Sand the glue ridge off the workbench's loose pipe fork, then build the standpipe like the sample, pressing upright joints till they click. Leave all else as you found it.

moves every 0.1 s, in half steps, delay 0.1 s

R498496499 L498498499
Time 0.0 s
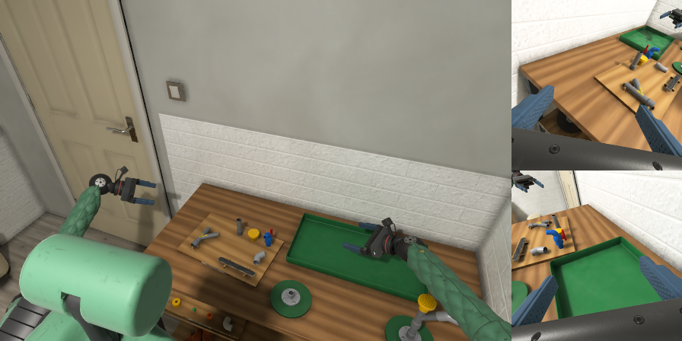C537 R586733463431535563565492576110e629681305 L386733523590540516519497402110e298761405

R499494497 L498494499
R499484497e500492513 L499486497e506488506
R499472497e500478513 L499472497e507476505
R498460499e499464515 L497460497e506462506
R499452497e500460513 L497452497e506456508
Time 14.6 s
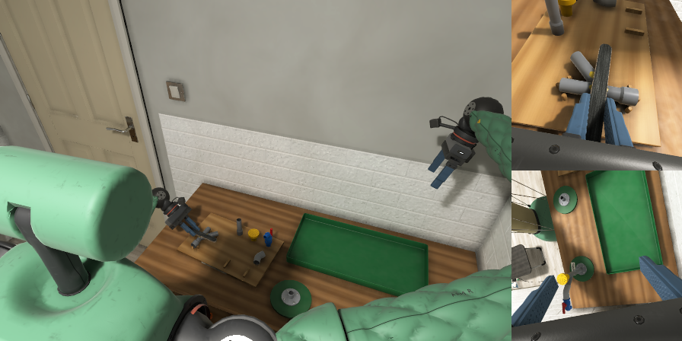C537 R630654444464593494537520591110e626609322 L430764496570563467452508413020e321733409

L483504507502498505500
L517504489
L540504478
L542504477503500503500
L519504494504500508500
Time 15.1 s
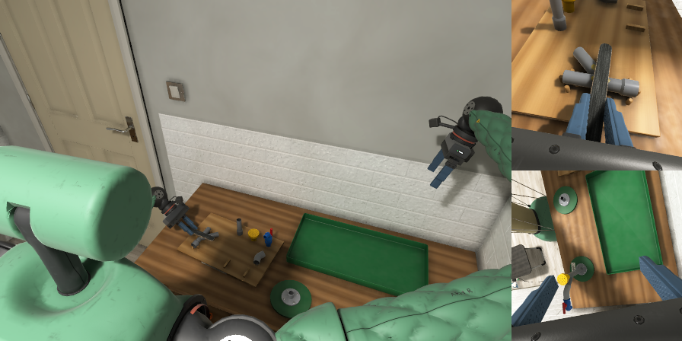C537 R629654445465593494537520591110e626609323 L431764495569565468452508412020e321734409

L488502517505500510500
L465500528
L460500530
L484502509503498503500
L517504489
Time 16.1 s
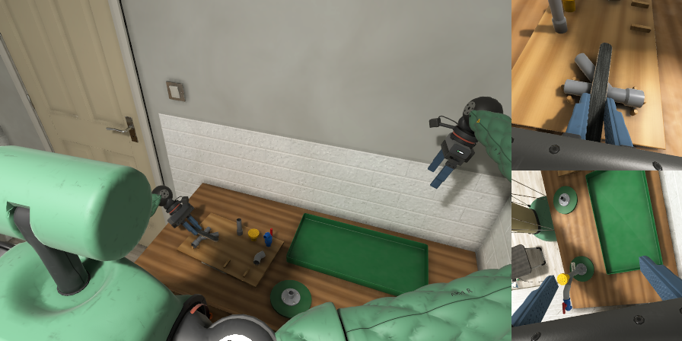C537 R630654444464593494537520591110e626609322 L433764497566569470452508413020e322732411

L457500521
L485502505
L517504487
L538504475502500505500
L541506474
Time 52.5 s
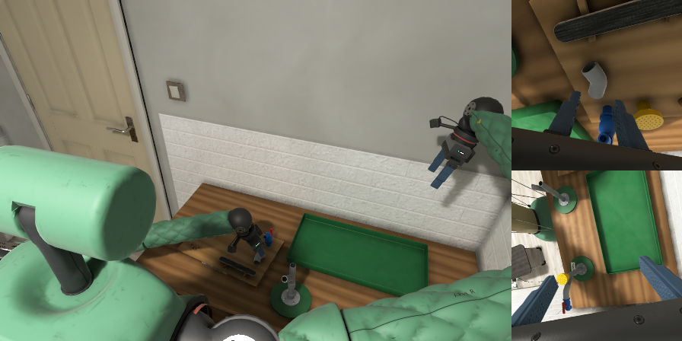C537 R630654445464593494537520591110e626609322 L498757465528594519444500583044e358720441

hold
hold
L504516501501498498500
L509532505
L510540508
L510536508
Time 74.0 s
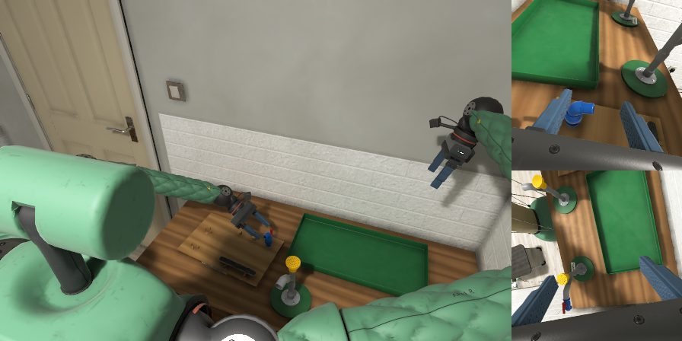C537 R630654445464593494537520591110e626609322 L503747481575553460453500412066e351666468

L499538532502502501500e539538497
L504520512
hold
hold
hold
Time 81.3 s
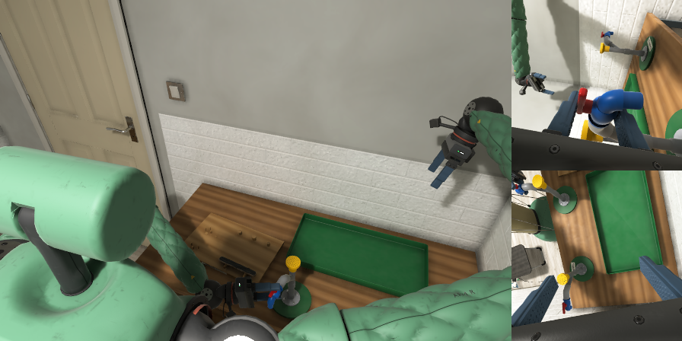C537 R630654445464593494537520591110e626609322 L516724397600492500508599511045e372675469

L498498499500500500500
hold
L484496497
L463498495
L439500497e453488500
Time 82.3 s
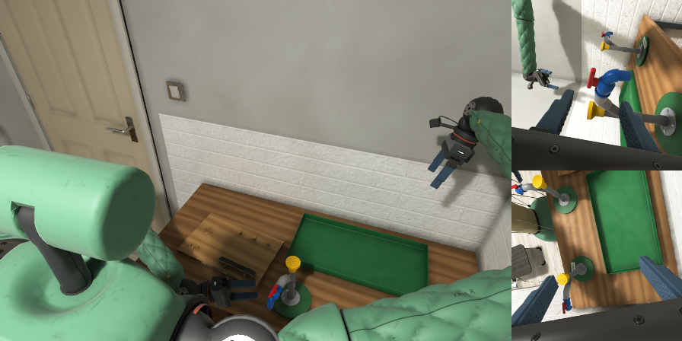C537 R630654445464593494537520591110e626609322 L492723399600493500507599511076e345669466

L449492507500500500523e410518466
Le458514481
hold
hold
L498498499
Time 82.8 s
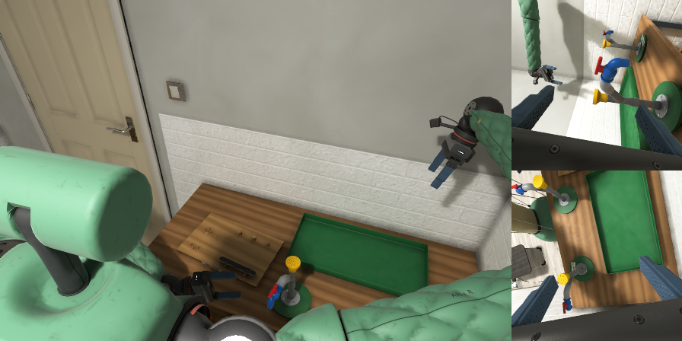C537 R630654444464593494537520591110e626609322 L484722401600493500507599511110e333672461

hold
hold
hold
hold
hold
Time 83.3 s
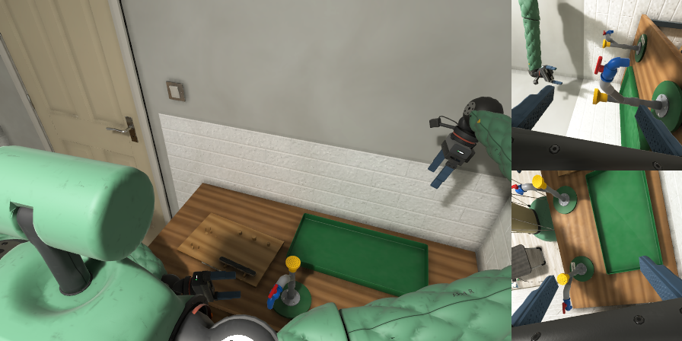C537 R630654445465593494537520591110e626609322 L483722401600493500507599511110e332672461

hold
hold
L498498499
hold
L498498499
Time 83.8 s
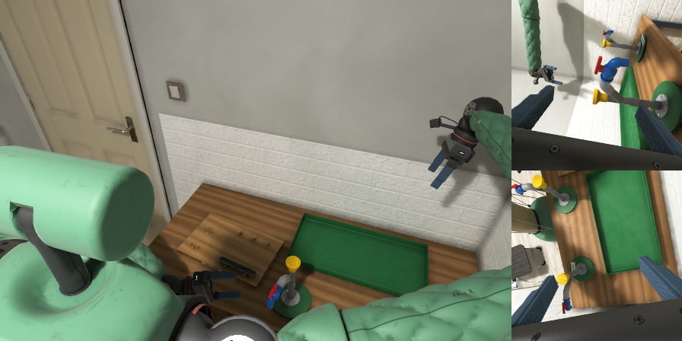C537 R630654445464593494537520591110e626609322 L484722401600493500507599511110e333672461

hold
hold
hold
hold
hold
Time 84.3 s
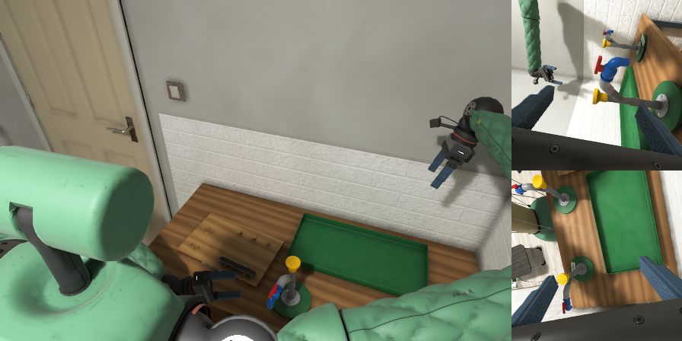C537 R630654445464593494537520591110e626609322 L484722401600493500507599511110e333672461

done
